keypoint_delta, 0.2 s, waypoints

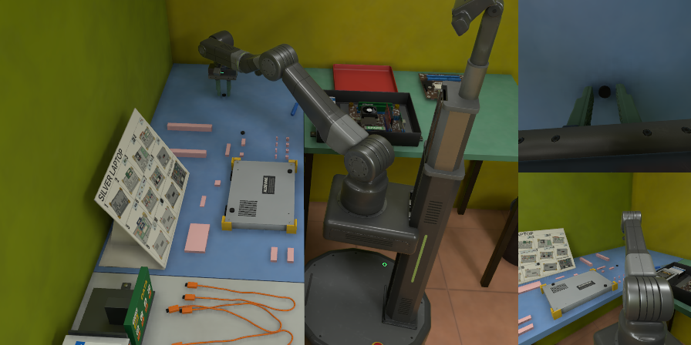R -141 1133 1842, 0 100 0, -100 0 10, 29. Base. Camera 1151, 0 65 76, 100 0 0

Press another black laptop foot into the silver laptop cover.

R500502501500501499500501499 B500500500
